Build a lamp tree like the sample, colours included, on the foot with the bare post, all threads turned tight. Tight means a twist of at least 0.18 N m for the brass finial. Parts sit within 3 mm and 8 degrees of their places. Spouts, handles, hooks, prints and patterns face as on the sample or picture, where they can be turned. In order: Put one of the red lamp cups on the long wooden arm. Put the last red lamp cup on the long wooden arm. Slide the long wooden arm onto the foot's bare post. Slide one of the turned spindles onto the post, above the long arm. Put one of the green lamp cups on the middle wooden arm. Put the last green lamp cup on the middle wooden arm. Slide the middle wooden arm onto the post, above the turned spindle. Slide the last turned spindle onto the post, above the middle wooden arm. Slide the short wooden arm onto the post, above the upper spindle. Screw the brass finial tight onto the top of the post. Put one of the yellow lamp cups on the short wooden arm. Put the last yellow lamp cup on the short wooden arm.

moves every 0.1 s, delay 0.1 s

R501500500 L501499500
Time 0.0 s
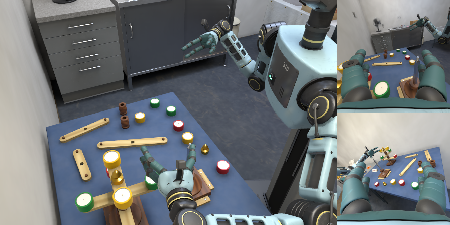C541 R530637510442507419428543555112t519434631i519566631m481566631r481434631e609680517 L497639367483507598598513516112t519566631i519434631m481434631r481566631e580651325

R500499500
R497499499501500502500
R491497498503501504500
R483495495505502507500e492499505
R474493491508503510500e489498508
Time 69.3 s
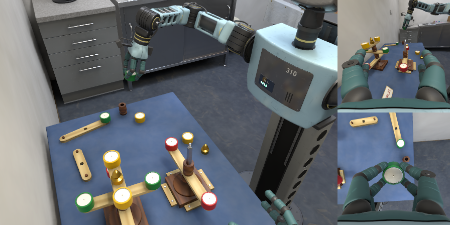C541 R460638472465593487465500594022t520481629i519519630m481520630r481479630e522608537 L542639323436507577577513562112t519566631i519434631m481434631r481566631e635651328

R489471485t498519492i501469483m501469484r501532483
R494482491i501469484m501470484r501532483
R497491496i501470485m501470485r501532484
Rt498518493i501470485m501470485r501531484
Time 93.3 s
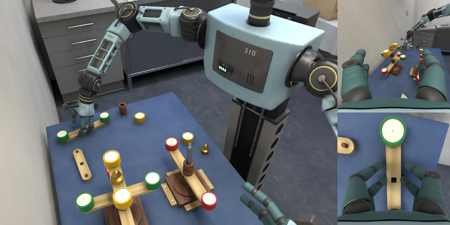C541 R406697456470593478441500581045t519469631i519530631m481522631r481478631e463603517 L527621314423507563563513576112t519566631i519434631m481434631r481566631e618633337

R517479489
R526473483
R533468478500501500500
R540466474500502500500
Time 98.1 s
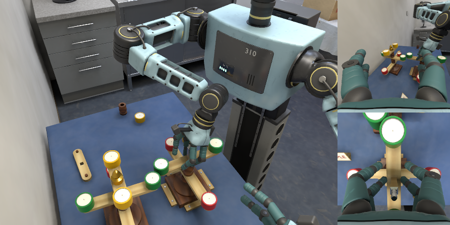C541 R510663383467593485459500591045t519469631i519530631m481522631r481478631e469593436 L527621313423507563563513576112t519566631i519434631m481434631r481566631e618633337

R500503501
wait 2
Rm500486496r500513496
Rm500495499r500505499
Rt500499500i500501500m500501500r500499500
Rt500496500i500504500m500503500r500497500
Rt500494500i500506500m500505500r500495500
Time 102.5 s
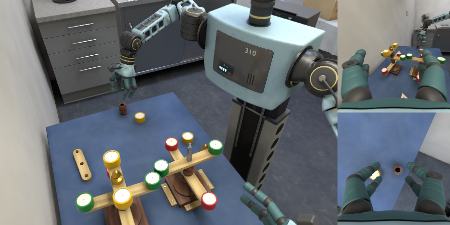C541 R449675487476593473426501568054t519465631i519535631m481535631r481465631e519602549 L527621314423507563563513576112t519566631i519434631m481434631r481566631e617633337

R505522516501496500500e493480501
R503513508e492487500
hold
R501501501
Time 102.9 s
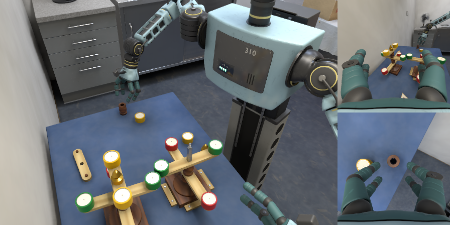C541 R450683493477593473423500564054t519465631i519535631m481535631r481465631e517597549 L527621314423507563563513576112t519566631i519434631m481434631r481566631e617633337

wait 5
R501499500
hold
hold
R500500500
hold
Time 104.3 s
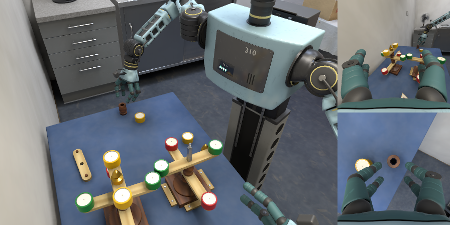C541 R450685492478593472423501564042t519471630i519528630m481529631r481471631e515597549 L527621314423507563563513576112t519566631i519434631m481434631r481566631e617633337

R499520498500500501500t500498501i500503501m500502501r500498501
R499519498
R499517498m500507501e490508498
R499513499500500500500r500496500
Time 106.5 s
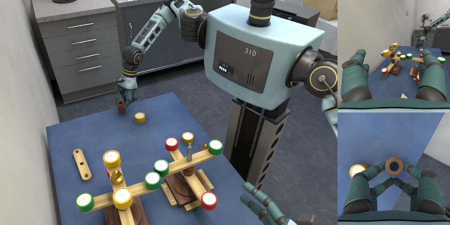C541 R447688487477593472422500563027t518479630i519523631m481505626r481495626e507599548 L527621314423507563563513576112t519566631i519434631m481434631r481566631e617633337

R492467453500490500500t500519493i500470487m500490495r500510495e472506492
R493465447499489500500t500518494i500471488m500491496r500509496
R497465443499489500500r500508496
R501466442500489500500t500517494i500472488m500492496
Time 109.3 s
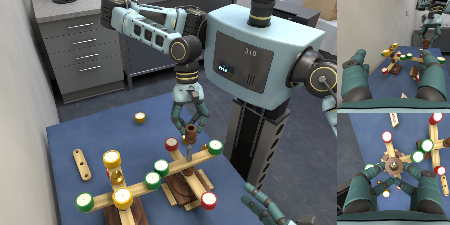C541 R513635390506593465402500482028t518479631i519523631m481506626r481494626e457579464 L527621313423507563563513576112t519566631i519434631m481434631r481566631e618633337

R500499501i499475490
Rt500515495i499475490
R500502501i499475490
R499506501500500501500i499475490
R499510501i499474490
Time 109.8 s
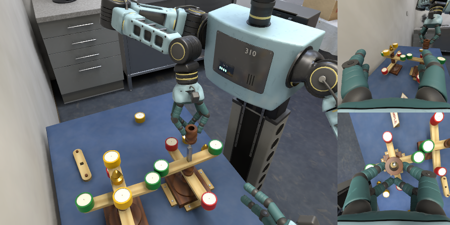C541 R513636390507593465402500482028t518479631i519523631m481506626r481494626e457580464 L527621313423507563563513576112t519566631i519434631m481434631r481566631e618633337

R500513502i498474490
R500516502i498474490
R500519502i498474490
R500524502i498474490
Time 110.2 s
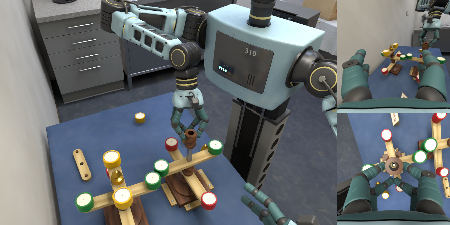C541 R513641389506594465402499481028t518479631i519523631m481506626r481494626e456582463 L527621313423507563563513576112t519566631i519434631m481434631r481566631e618633337

R501528502i498474490
R501529502i498474490e500511494
R500529501i498474490e500509495
R500524501i498474489e500508496
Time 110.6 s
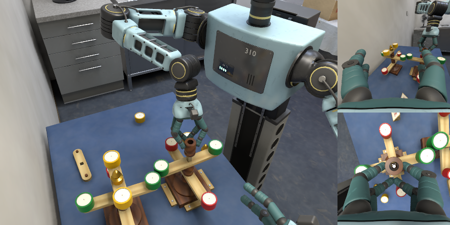C541 R513652389506594465402500482028t518479631i519523631m481506626r481494626e456586462 L527621313423507563563513576112t519566631i519434631m481434631r481566631e618633337

R500519502i498474489e500508497
R500512502i498474489e500506498
R500507501i498474489e500505498
R500503501i498474489
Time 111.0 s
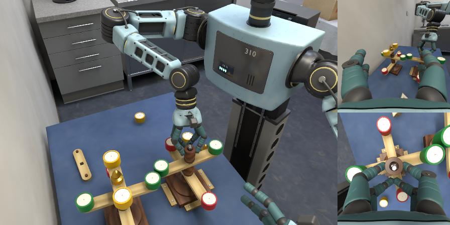C541 R513657389506594465402500481028t518478631i519522631m481506626r481494626e456588461 L527621313423507563563513576112t519566631i519434631m481434631r481566631e618633337

Ri498474489
Ri498474489
Ri498474489
Ri498474489
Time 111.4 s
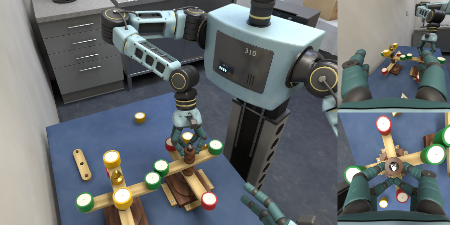C541 R513657390506594465402499481028t518478631i519522631m481506626r481494626e456589461 L527621313423507563563513576112t519566631i519434631m481434631r481566631e618633337

Ri498474489
Ri498474489
R500500502i498474489
Ri498474489
Ri498474489
R500500502i498474489
Ri497474489
Ri497474489
Ri497474489
Rt500508498i499486496m500497499r500503499
R500500502500501500500t499500500i500500501m500501500r500501500
Rt500498500i500502500m500502500r500498500
Rt500496500i500504500m500504500r500496500
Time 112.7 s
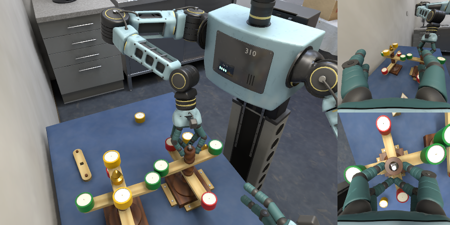C541 R513657390506594465402499482031t518477631i519524632m481508627r481493627e456589461 L527621313423507563563513576112t519566631i519434631m481434631r481566631e618633337

Rt501490500i500510499m500516502r500484502
Rt500486500i500514499m500523504r500477504
R500499501t500491500i500509500m500521504r500478504
Ri500504500m500515502r500485502
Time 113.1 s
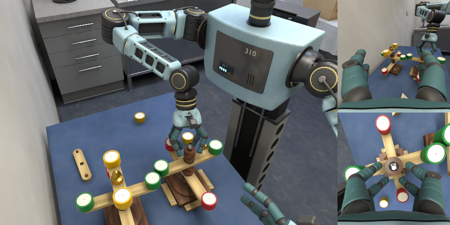C541 R513658390506594465402499482054t518465631i519535631m481526630r481474630e456589461 L527621313423507563563513576112t519566631i519434631m481434631r481566631e618633337

R500498503r500491501
R499495507t500501500i500499500m500505500
R497490512
R493485518
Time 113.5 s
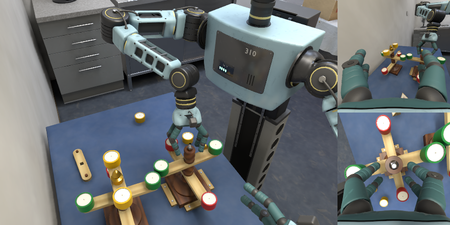C541 R512656391506594465402499482054t518465631i519536631m481534631r481466631e456588463 L527621313423507563563513576112t519566631i519434631m481434631r481566631e618633337

R487481523500499501500
R479478527500497500500
R467479526500496500500
R454483522500495500500
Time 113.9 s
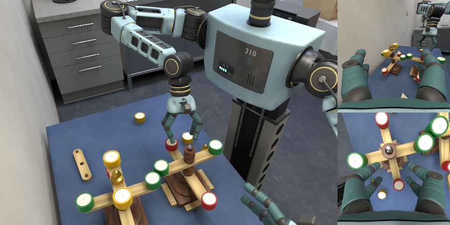C541 R506649400507593465402499480054t518465631i519535631m481535631r481465631e454586477 L527621313423507563563513576112t519566631i519434631m481434631r481566631e618633337

R444492515500495500500
R439500508500496500500
R438509503500496500500
R439515500500496500500
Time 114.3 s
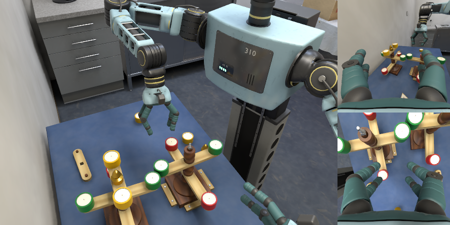C541 R485648403509593465403500474054t518465631i519535631m481535631r481465631e454589494 L527621314423507563563513576112t519566631i519434631m481434631r481566631e618633337

R440520498500496500500e502508511
R441523498500496500500
R442525498499496501500
R444527499499495501500
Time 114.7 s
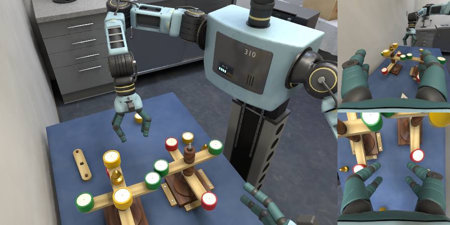C541 R464656402512593465405500469054t518465631i519535631m481535631r481465631e455593497 L527621313423507563563513576112t519566631i519434631m481434631r481566631e618634337

R445530501499495501500
R446532502500496501500
R447533504500496501500
R448534505500496501500
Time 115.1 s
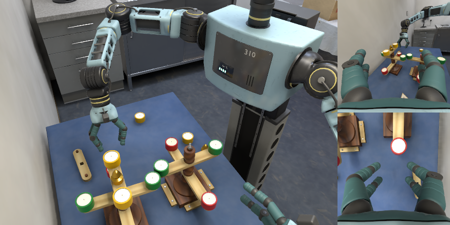C541 R445667403514593466407500463054t518465631i519535631m481535631r481465631e454597495 L527621314423507563563513576112t519566631i519434631m481434631r481566631e618634337

R449536507499496501500
R450537510499496501500
R454536511499496501500
R459534512500496500500
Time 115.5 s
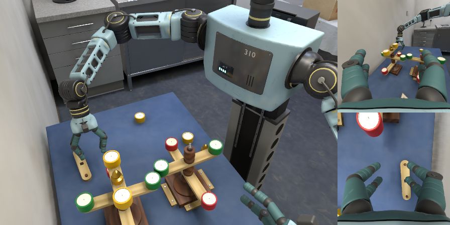C541 R427679406516593466409500458054t518465631i519535631m481535631r481465631e453604489 L527621314423507563563513576112t519566631i519434631m481434631r481566631e618634337

R468529511500496500500
R477522508500496501500
R486515505500496501500
hold
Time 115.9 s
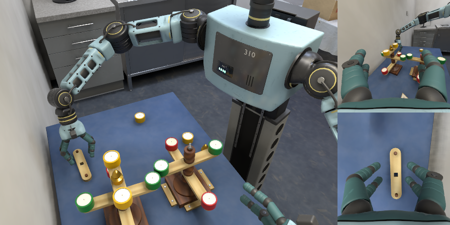C541 R417688409518593467412501453054t518465631i519535631m481535631r481465631e454609483 L527621314423507563563513576112t519566631i519434631m481434631r481566631e618634337

hold
hold
hold
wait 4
R502507499t500503500i500495500m500495500r500505500e502501494
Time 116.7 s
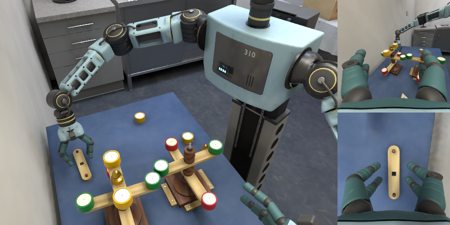C541 R417689409518593467412500453054t518465631i519535631m481535631r481465631e454610482 L527621314423507563563513576112t519566631i519434631m481434631r481566631e618634337

R503515498t500513497i500480496m500480496r500520496
R503520497t500505499i500492499m500493499r500507499
R503520497t500516496i500477494m500478494r500523494
R502515498t500496502i500507502m500507502r500493502
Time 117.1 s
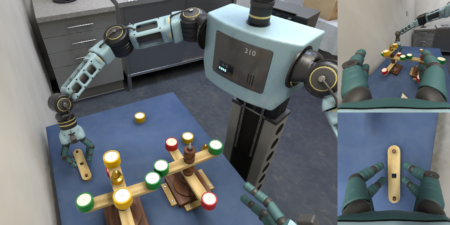C541 R417694408518593467412500453034t518473630i519523630m481523629r481477629e454612479 L527621314423507563563513576112t519566631i519434631m481434631r481566631e618633337

R502510499t500495502i500509502r500491502
R501505500m500513503r500486503
Rr500487502
R500502500499501500500r500492501
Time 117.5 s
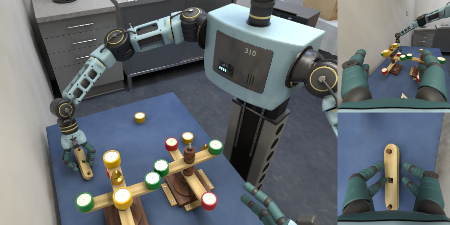C541 R418697408518593467412500453042t518470631i519529631m481529631r481471631e455614477 L527621314423507563563513576112t519566631i519434631m481434631r481566631e618633337

Rr500495501
hold
Rr500502500
Rr500504500
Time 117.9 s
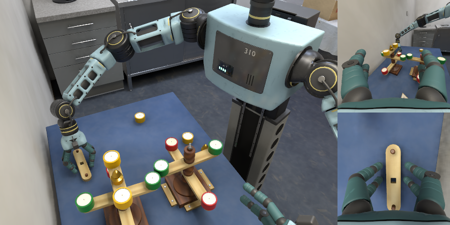C541 R418698408518593466412500453044t518470631i519530631m481530631r481465632e455614478 L527621314423507563563513576112t519566631i519434631m481434631r481566631e618633337

Rm500489501r500514500
Rm500483497r500515499
Rm500482496r500518496
Rm500482494r500518495
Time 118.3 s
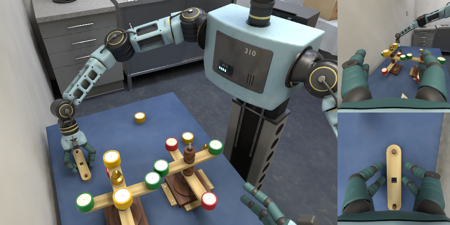C541 R418698408518593466412500453044t518470631i519530631m481522631r481476632e455614478 L527621313423507563563513576112t519566631i519434631m481434631r481566631e618633337

Rm500482494
Rr500518495
hold
hold
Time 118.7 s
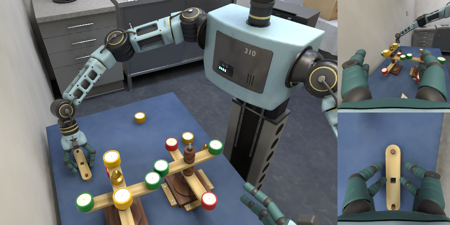C541 R418698408518593466412500453044t518470631i519530631m481521631r481476632e455614478 L527621314423507563563513576112t519566631i519434631m481434631r481566631e618633337

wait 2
R502495502
R504490503
R509482506
R514475509
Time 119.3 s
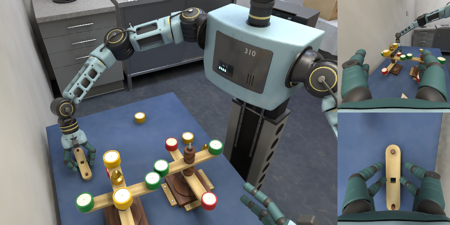C541 R419695408518593466412500453044t518470631i519530631m481521631r481476632e454612480 L527621313423507563563513576112t519566631i519434631m481434631r481566631e618633337

R522467513
R529461514500500500500
R536456513
R540455510500501499500
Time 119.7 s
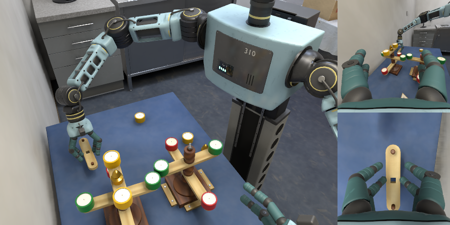C541 R428682412517593466411499454044t518470631i519530631m481521631r481476632e454604493 L527621314423507563563513576112t519566631i519434631m481434631r481566631e618633337

R543455506e505478529
R545455503e505481522
R546456498501500499500
R547458494501501499500
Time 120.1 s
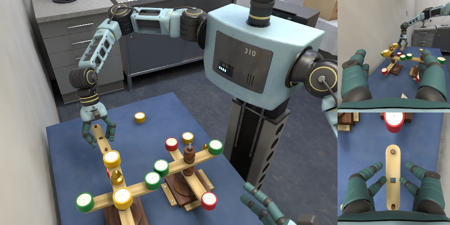C541 R443667413516593466411499455044t518470631i519530631m481521631r481476632e456597503 L527621314423507563563513576112t519566631i519434631m481434631r481566631e618633337

R547460490
R548462487
R549464484
R550466481500501500500
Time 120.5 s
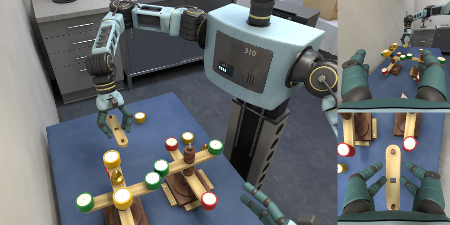C541 R459653409516593466410500456044t518470631i519530631m481521631r481476632e456594503 L527621314423507563563513576112t519566631i519434631m481434631r481566631e618633337

R550469478
R550472476e494484470
R551475474
R552478473500501499500
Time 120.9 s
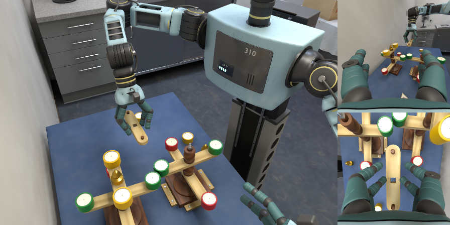C541 R477643400515593466410499457044t518470631i519530631m481521631r481476632e454589494 L527621314423507563563513576112t519566631i519434631m481434631r481566631e618633337

R553482473
R554486473499501499500
R555491474e504485451
R555494475499501499500
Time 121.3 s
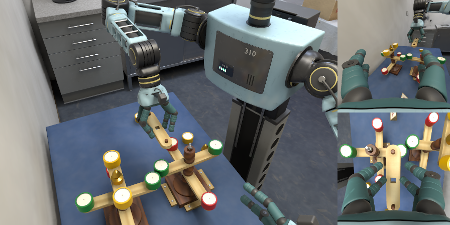C541 R495638390515593466409500458044t518470631i519530631m481521631r481476632e454583477 L527621313423507563563513576112t519566631i519434631m481434631r481566631e618633337

R551498479
R546501483
R535503489499501500500
R525503493
